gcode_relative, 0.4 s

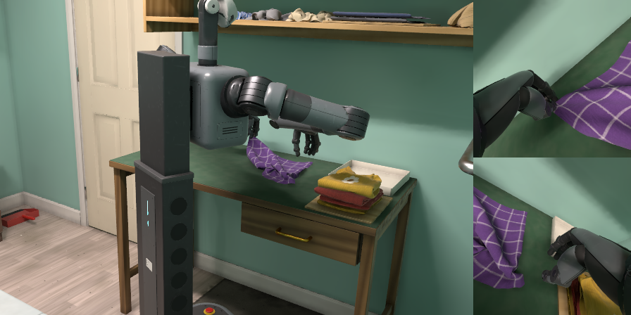R 475 -23 135, 1 0 -100, 100 6 1, 34, tips 17 21 123, 26 72 125, 6 72 125, -15 72 121. L 535 390 98, 1 0 -100, -95 -31 -1, 0, tips 16 -48 120, 24 -58 124, 6 -57 124, -13 -52 121. Base. Camera -755 -1310 637, 55 78 -29, 82 -57 3

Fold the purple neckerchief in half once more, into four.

T1 G91 G1 X27.1 Y18.5 Z-2.2 A-0.1 B-0.1 C9.9 S34.8
T2 G91 G1 X-23.3 Y29.8 Z-20.2 A0.1 B0.2 C1.9 S0.0
